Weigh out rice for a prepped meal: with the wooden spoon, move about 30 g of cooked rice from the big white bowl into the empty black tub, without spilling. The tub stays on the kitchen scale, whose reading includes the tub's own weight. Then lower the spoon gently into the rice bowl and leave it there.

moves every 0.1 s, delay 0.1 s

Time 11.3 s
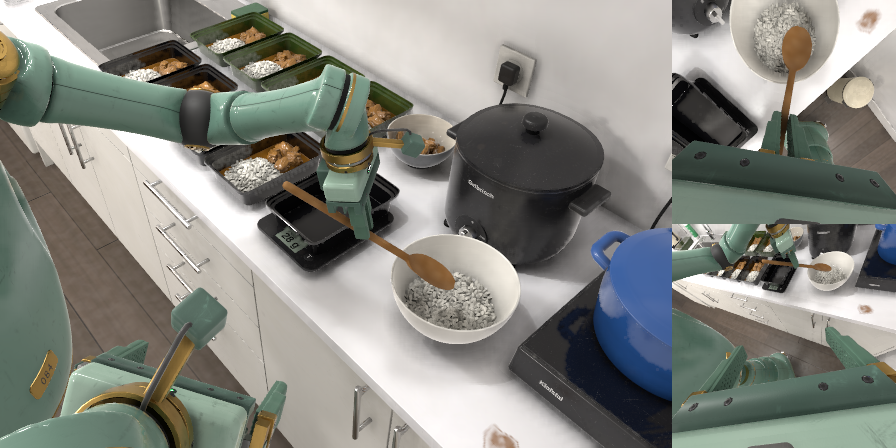C545 R476610321511567574596513474110e431621243 L513658409518598496471502404010e451633451

hold
hold
hold
L500501500501500504500
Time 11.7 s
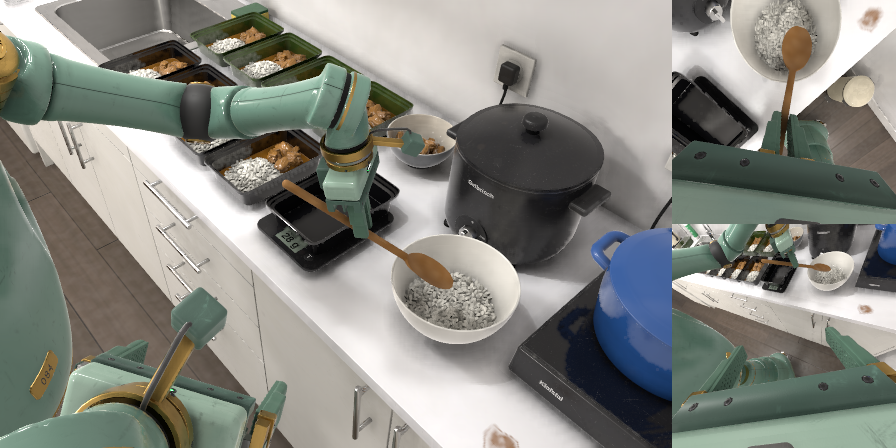C545 R476610321511567574596513474110e431621243 L513657410517598496471501404010e451633451

L500502500501500508500
L500504499502499512500
L501505499503499515500e516476492
L503507499503499515500e517475490
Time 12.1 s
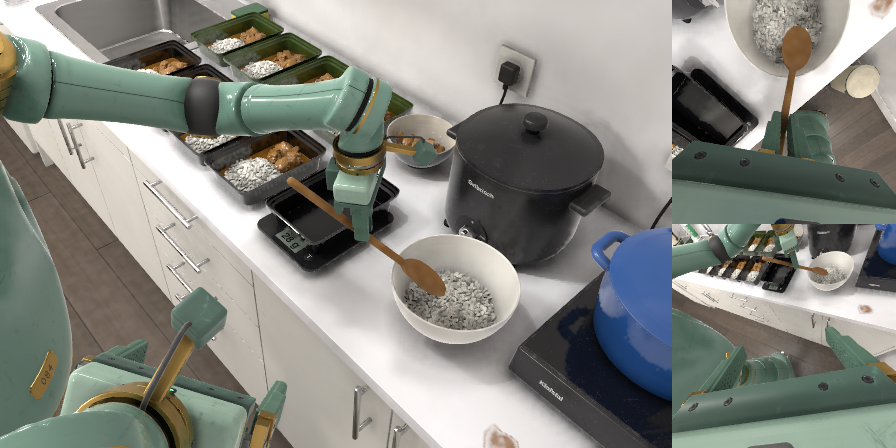C545 R476610321511567573596513474110e431621243 L514660409501600500472500404010e456626448

L506510499502499512500e516480486
L509514497501500508500
L512516497501500504500
L513518496
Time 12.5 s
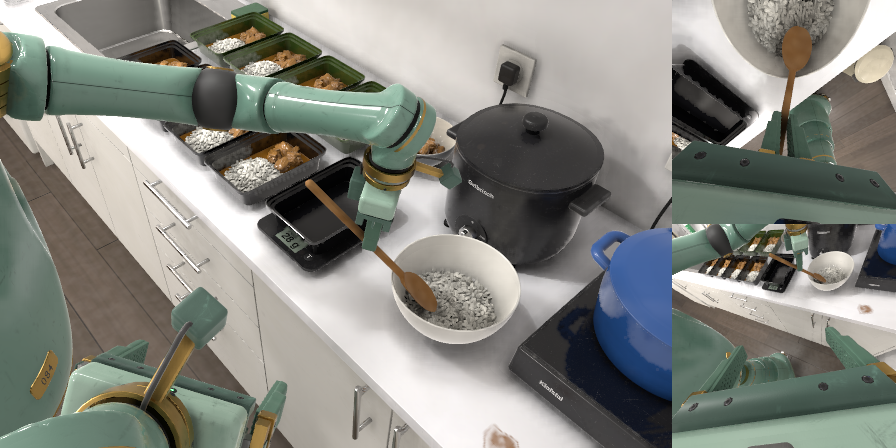C545 R476610321511567573596513474110e431621243 L517665408487599502472499404010e461622441

L513519496500500498500
L512518497499500496500
L511516498499500494500
L509513498498500492500
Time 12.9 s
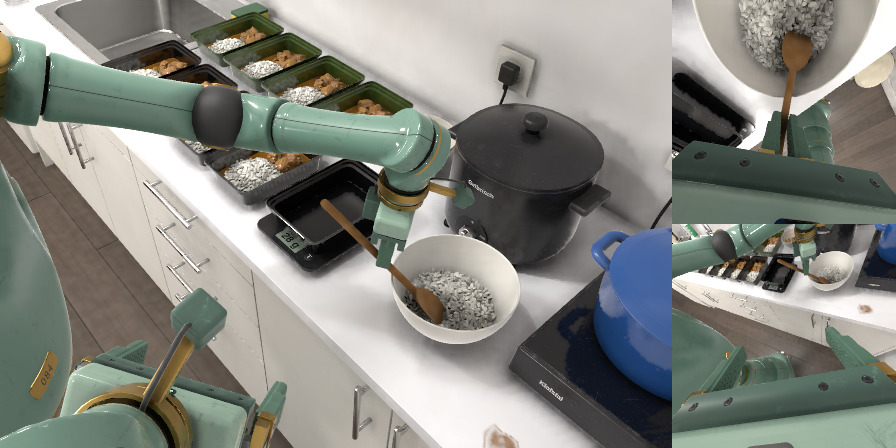C545 R476610321511567573596513474110e431621243 L522672407491600502472499404011e462625435

L506510498498500491500
L505508499498500490500
L505506498497500489500
L505505498497500489500
